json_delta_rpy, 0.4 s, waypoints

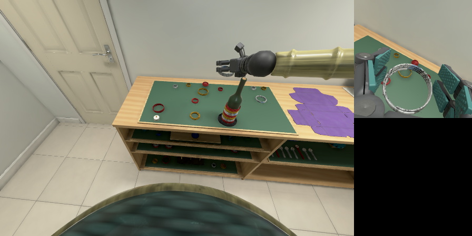R 804 -190 356, 85 26 -46, 29 -96 0, 82. Base. Camera 129 6 688, 67 6 -74, 8 -100 0

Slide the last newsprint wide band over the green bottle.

{"arm": {"position": {"x": -37.6, "y": -70.9, "z": 20.4}, "rotation": {"roll": 0.0, "pitch": 0.2, "yaw": 0.7}}}
